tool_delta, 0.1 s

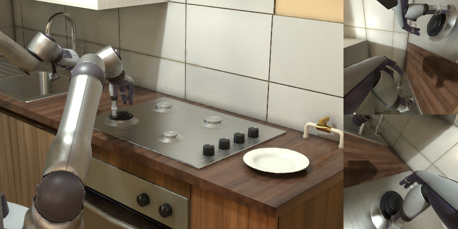R -177 604 1931, 3 99 11, 29 -11 95, 106, tips 17 -12 136, 28 115 137, 5 115 138, -11 31 88. L -383 502 1984, -37 67 64, -81 11 -58, 42, tips 16 -7 137, 26 -94 138, 5 -36 98, -11 -31 88. Camera 654, 0 31 95, 100 0 0

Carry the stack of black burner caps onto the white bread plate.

R500500501501500500500t500500500i500500500m500500500r500500499 L500500500500500500499t500500500i500500500m500500500r500500499
